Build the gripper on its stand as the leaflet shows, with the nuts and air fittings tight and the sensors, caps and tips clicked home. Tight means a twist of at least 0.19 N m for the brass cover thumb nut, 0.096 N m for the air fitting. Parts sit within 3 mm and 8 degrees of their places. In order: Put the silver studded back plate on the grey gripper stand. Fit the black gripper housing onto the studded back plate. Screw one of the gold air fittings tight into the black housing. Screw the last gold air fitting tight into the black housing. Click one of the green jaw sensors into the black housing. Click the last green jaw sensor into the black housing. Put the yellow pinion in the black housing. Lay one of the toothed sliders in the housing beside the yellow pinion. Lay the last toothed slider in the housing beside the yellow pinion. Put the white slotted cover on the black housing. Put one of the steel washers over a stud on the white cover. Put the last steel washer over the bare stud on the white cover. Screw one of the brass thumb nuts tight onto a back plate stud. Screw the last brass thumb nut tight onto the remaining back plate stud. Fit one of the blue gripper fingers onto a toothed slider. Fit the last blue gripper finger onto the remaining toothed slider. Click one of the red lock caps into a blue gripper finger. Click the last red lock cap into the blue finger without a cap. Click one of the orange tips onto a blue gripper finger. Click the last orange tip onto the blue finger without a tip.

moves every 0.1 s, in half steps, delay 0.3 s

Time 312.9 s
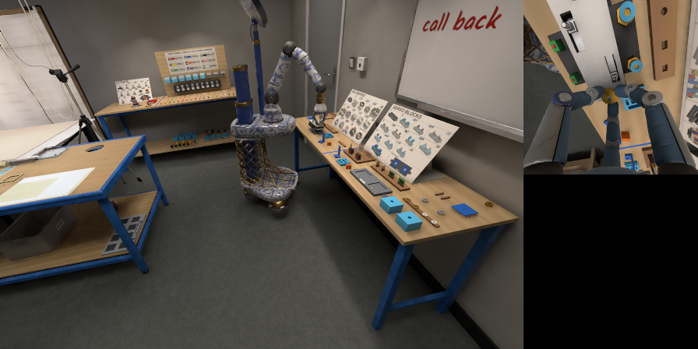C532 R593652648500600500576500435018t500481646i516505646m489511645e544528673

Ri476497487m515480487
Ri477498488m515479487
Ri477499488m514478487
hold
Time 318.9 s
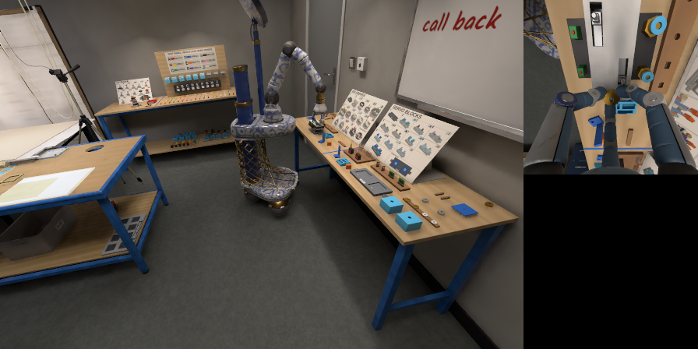C532 R593652649500600500594500467018t500484646i516508646m485508646e543528671

R501498502501538502500t500517491i475490485m524487484
R500500500500536500500
R501500502502530499500i474492485m522484485
R501498502502516499500
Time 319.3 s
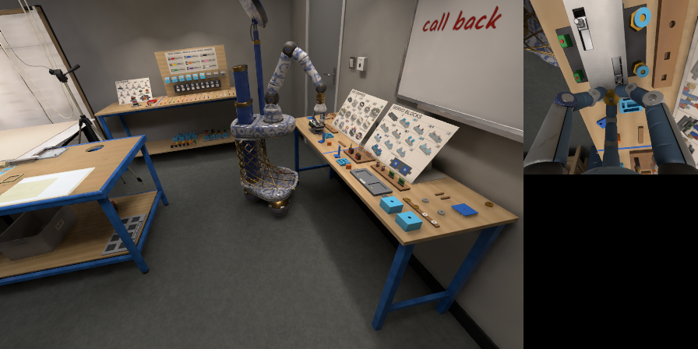C532 R593652649499600500586500448018t500484646i516506646m486510646e544528672

hold
Ri473493485m520481485
hold
hold
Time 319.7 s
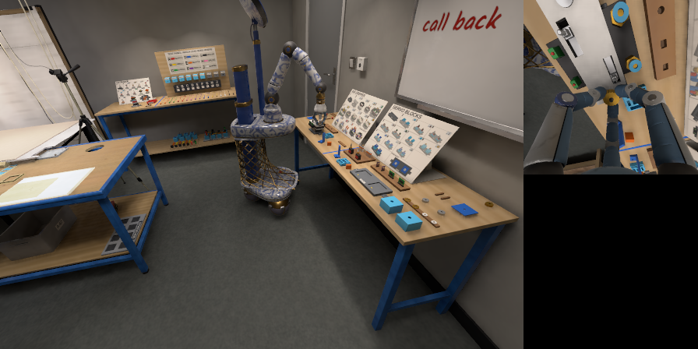C532 R593652649500600500576500434018t500484646i516506646m487512646e544528672

R500500500500512500500i473494485m520481484
R500500500500524500500
R503498501500526500500i472495485m519480484
R503498501500522500500
R502500499500514500500i472496485m518478485
Ri474498486m519477484
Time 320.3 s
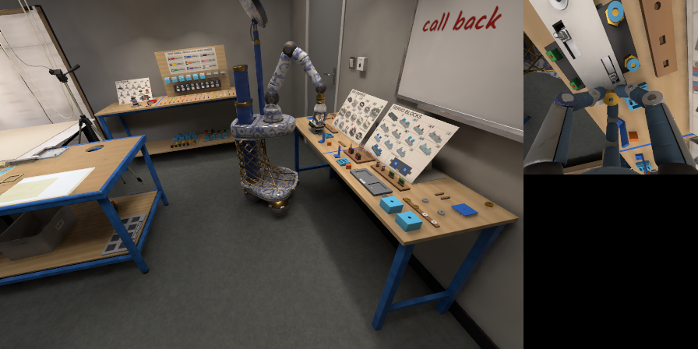C532 R593652649500600500570500428018t500484646i516506646m487512646e544528673

hold
hold
R500500500500512500500
R500500500500522500500i477498487m519476483
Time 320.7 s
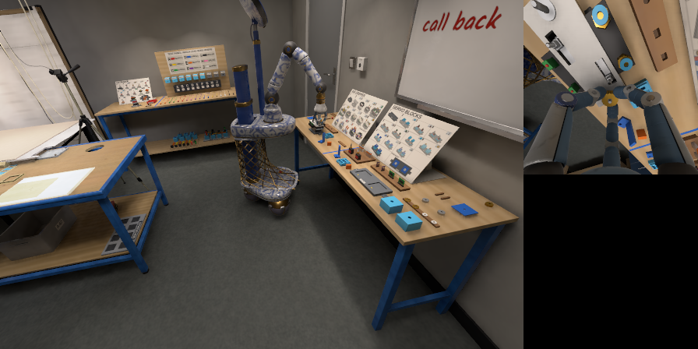C532 R593652649500600500562500421017t500484646i513506645m486512646e545528673

R497500499500524500500
R497500499500522500500
Ri477499488m518474483
hold
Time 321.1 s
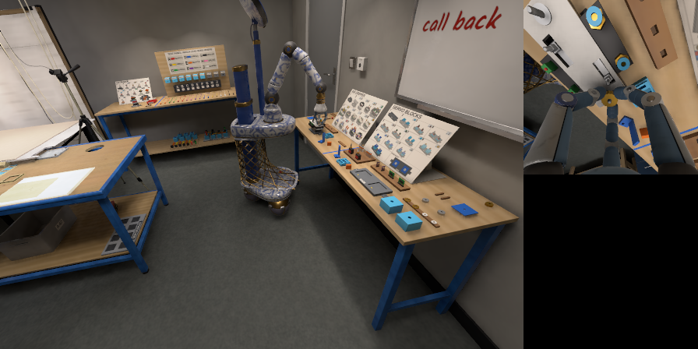C532 R593652649500600500555500417017t500484646i512506645m485512646e545528674

Ri482492489m517473483
R498500501500502500500i484490490
hold
hold
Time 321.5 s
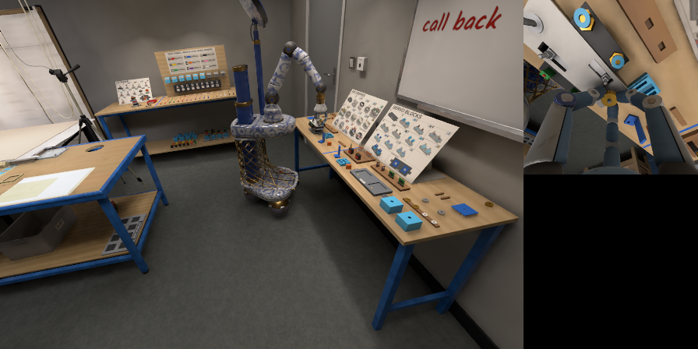C532 R593652649500600500547500412018t500483646i509512645m486511646e545528674

R497500502500512500500t500519490i485491491
R497500502500522500500
R497500502501524502500
R497500502503522501500
R497500502500514500500i485491491m516472483
R497500502500506500500
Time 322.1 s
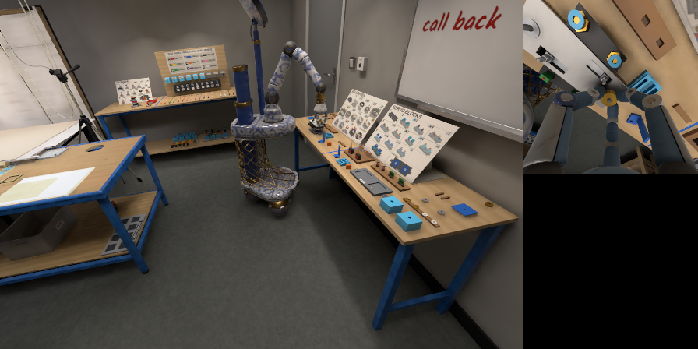C532 R593652649500600499540499409017t500482646i510511645m487512646e545528675

R498500504
hold
Ri485491491
hold
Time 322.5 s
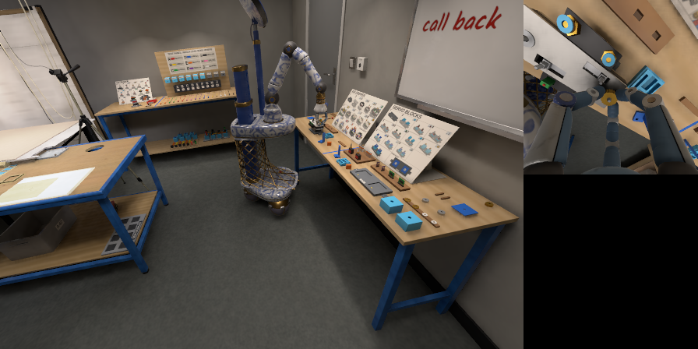C532 R593652648500600500531500405017t500482646i511510645m488511646e545528675

R498500504500504500500
R498500504500516500500
R498500504501528502500t500521489i486491491
R499500506501522502500
Ri485490491m514473484
Rt500521489i482488490m518481485
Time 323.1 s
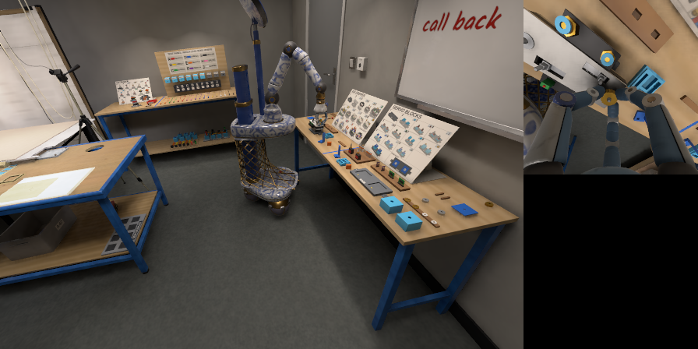C532 R593652648500600500527500404017t500482646i512509645m489511645e545528675

Ri480481486m515503495
Ri481478485m509510500
Ri481476484m509511501
Rt500513493i483485489m506506501
